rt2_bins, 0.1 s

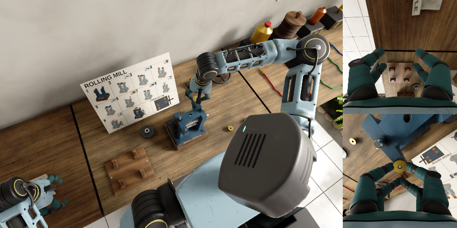R 400 -111 234, 7 -4 -100, 59 81 1, 20, tips 19 -18 130, 19 18 131, -19 5 127, -19 -4 126. L 268 533 201, 0 0 -100, 100 1 0, 61, tips 19 39 131, 19 -39 131, -19 -39 131, -19 39 131. Base. Camera 104 183 915, 35 -21 -91, -44 -90 4

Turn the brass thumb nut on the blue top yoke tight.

0 128 128 128 128 128 127 244 128 128 128 128 128 128 128 128 128 128 128 128 128 128 128 128 128 128 114 128 128 128 128 128 128 128 128 128 128 128 128 128 128 128
